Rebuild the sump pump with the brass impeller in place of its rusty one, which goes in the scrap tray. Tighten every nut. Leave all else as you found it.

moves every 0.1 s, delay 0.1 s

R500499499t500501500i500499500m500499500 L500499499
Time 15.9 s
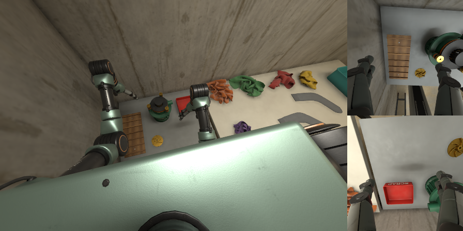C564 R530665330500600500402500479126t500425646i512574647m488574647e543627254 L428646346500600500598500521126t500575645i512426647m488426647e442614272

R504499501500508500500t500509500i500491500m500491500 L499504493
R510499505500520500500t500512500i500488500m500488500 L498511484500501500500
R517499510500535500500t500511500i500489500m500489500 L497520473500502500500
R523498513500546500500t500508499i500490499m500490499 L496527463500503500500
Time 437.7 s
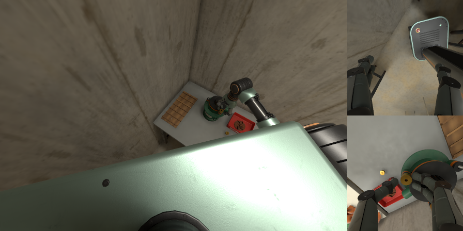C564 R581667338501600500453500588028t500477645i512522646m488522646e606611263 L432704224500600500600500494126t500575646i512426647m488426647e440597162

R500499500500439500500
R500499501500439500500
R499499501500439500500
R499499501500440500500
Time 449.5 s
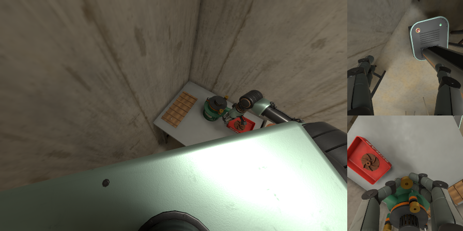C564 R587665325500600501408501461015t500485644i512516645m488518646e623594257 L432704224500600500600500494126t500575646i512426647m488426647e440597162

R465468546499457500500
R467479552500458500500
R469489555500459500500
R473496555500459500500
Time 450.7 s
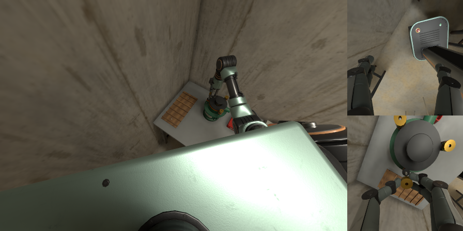C564 R565658366499600500497500400015t500485644i512516645m488518646e578616289 L432704224500600500600500494126t500575646i512426647m488426647e440597162

Ri500489496
hold
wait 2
R500499499
hold
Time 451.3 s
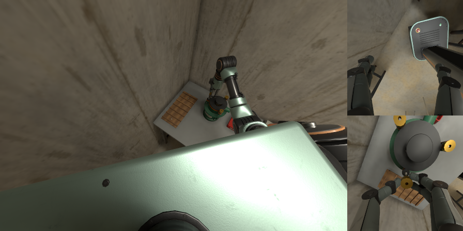C564 R565658366500600500497500400016t500484644i512516646m488518646e578616289 L432704224500600500600500494126t500575646i512426647m488426647e440597162

hold
R499505499
R499511500
R500514500
R500513500
R500512499
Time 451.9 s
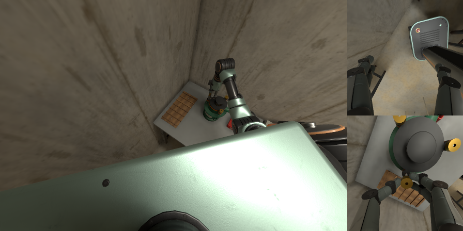C564 R565662366500600500497500400016t500484644i512516646m488518646e577617288 L432704224500600500600500494126t500575646i512426647m488426647e440597162

R499510499
R499508499
R500506499
R500505499
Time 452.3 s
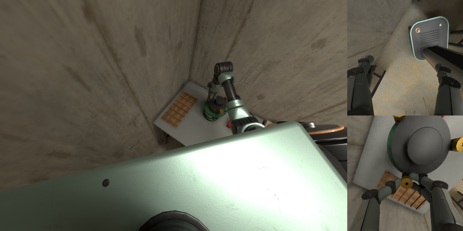C564 R565667366499600500497500400016t500484644i512516646m488518646e576617288 L432704224500600500600500494126t500575646i512426647m488426647e440597162

R500504499500501500500
R500503499500505500500
R501500499500512500500
R501500499500525500500t500516493m500484494
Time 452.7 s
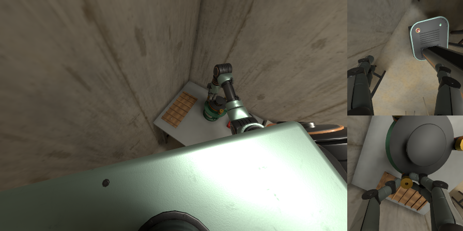C564 R565669366499600500493500400016t500484644i512516646m488518646e576617288 L432704224500600500600500494126t500575646i512426647m488426647e440597162

R501500499500537500500t500515493m500485494
R501500498500547500500i500490496
R501500498500555499500t500519491i500487495m500482493
R501500498500559499500t500515493i500490496m500486494
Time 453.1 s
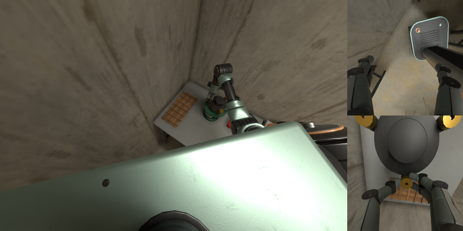C564 R566669366499600500442500419015t500484644i512516645m488518646e577618287 L432704224500600500600500494126t500575646i512426647m488426647e440597162

R500500498500560500500t500517492i500488495m500484493
R500500498501559500500t500520490i500486494m500482492
R500500498500559500500
R499499498500560500500t500516493i500490496m500485494
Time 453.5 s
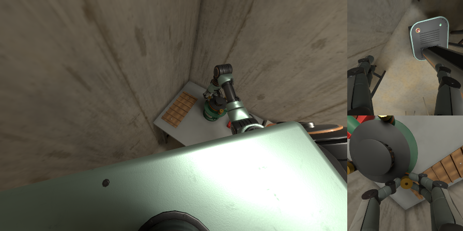C564 R566669365500600501402500478015t500484644i512516645m488517645e577618286 L432704224500600500600500494126t500575646i512426647m488426647e441597162

R499499498500560500500t500517492i500489496m500484494
R499500498500561500500t500515494i500491497m500485495
R498499499500560500500
R498499499500561500500
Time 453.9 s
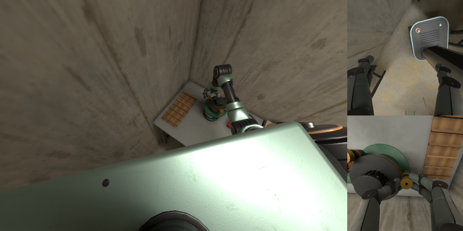C564 R565669364500600500425500566015t500484644i512516645m488518646e576618286 L432704224500600500600500494126t500575646i512426647m488426647e440597162

R498500499500563500500
R498500500500563500500t500517492i500489496m500484494
R498500500500563500500t500515493i500490496m500485494
R499500500500562500500t500518492i500488496m500483494
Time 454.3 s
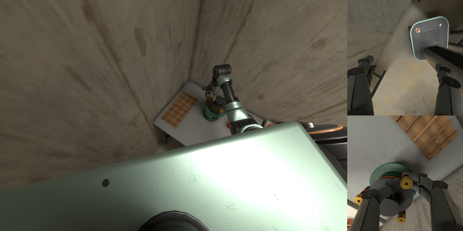C564 R564669365500600500503500600015t500484644i512516645m488518646e575618287 L432704224500600500600500494126t500575646i512426647m488426647e440597162

R499500501500562500500t500520490i500487494m500481492
R499500501500562500500t500519491i500488495m500483493
R499499501500562500500t500515494i500491497m500485495
R500499501500562500500t500517492i500489496m500483494
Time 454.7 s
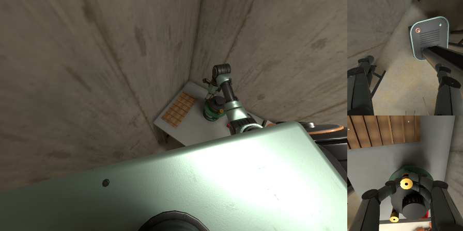C564 R564669365500600499579500562015t500484644i512515645m488518646e575618287 L432704224500600500600500494126t500575646i512426647m488426647e440597162

R500500501500562500500t500516493i500490497m500485494
R501500501500562500500t500515494i500491497
R501499501501562500500t500516493i500490496m500484494
R501499501501563500500t500519491i500488495m500482493
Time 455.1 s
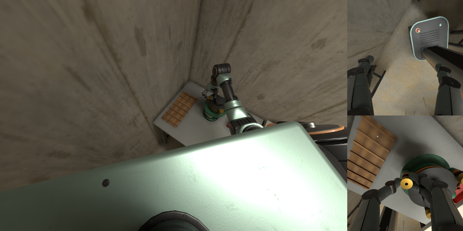C564 R564669366500600499598500480015t500484644i512516645m488518646e575618288 L432704224500600500600500494126t500575646i512426647m488426647e440597162

R501500500500563500500t500521489i500486494m500480492
R501500500500556500500t500519491i500488495m500482493
R501499500500545500500t500517492i500489496m500484494
R501499500500529500500t500518492i500488496m500482493
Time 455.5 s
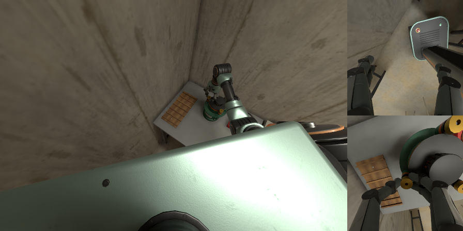C564 R565669366500600500552500415015t500485644i512515645m488518646e575617288 L432704224500600500600500494126t500575646i512426647m488426647e440597162

R500499500500514500500t500521490i500486495m500480492
Rt500515493i500491496m500485494
Rt500515494i500491497
Rt500514494m500486495
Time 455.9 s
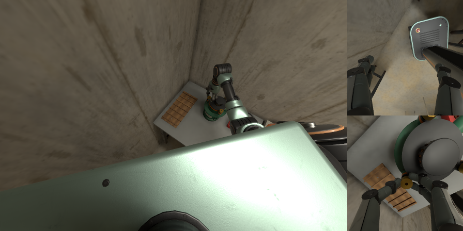C564 R565669366499600500535500406015t500484644i512516645m488518646e576617288 L432704224500600500600500494126t500575646i512426647m488426647e440597162

R500499499500498500500t500507498i500495499m500493498
R499497498500496500500t500500499i500499500m500499500
R499495498500487500500t500499500i500501500m500501500
R498494498500475500500t500498500i500502500m500503500
R498494498501461500500t500499500i500502500m500503500
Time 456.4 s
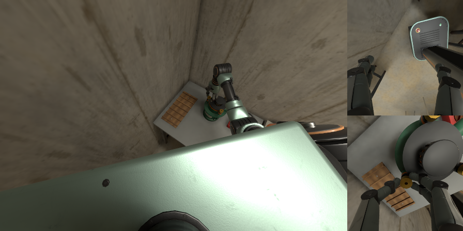C564 R565668366500600500542500409019t500482645i512517646m488519646e576617287 L432704224500600500600500494126t500575646i512426647m488426647e440597162

R499497498500450500500t500499499i500501499
R500499498500442500500i500501499m500500499
R500499498500440500500t500498500m500499500
R500499498500439500500t500497500i500502500m500501500
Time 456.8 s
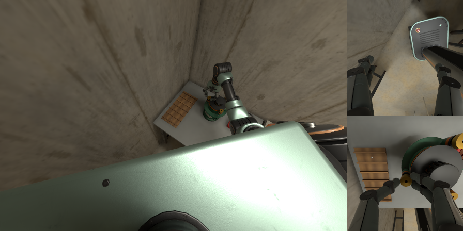C564 R564667366500600500588500453022t500481644i512519645m488521646e576617288 L432704224500600500600500494126t500575646i512426647m488426647e440597162

R500499498500440500500t500498501i500501501m500501501
R500499498500440500500t500498501i500502501
R500499498500439500500t500498501m500501501
R500499498500440500500
